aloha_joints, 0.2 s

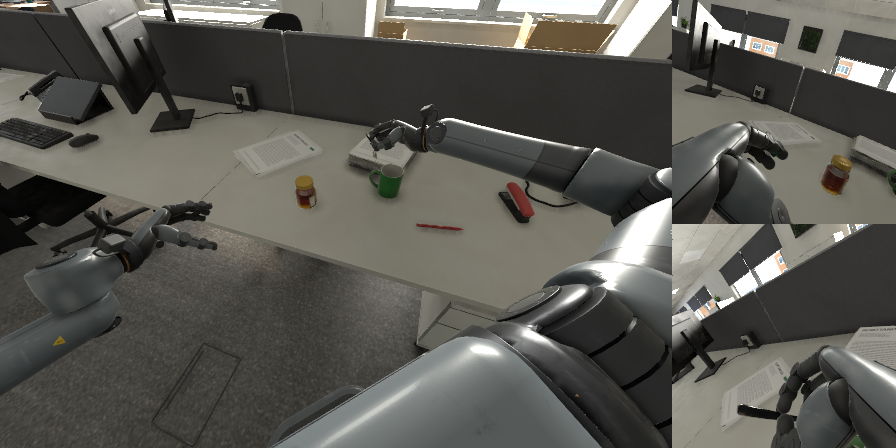R joints 11 90 -18 102 114 -15 47, 642 -394 950, 42 79 -44, 88 -47 -1, 0, tips 17 35 107, 24 51 109, 6 44 69, -13 41 62. L joints 40 77 -64 117 2 -4 132, 560 75 902, 4 -83 -56, -99 5 -14, 88, tips 17 6 124, 28 -99 125, 6 -99 124, -17 -99 121. Torso joints 551. Camera 121 -34 1303, 60 -29 -75, -44 -90 0
[0.696, 1.336, -1.124, 2.049, 0.030, -0.067, 2.301, 0.92, 0.017, 0.006, 0.124, 0.028, -0.099, 0.125, 0.006, -0.099, 0.124, -0.017, -0.099, 0.121, 0.196, 1.574, -0.318, 1.778, 1.994, -0.268, 0.822, 0.00, 0.017, 0.035, 0.107, 0.024, 0.051, 0.109, 0.006, 0.044, 0.069, -0.013, 0.041, 0.062, 0.551]

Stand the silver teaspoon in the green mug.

[0.697, 1.336, -1.125, 2.049, 0.030, -0.068, 2.301, 0.92, 0.017, 0.006, 0.124, 0.028, -0.099, 0.125, 0.006, -0.099, 0.124, -0.017, -0.099, 0.121, 0.270, 1.704, -0.503, 1.785, 1.953, -0.143, 1.178, 0.00, 0.018, 0.038, 0.106, 0.024, 0.049, 0.107, 0.006, 0.044, 0.070, -0.013, 0.041, 0.062, 0.551]
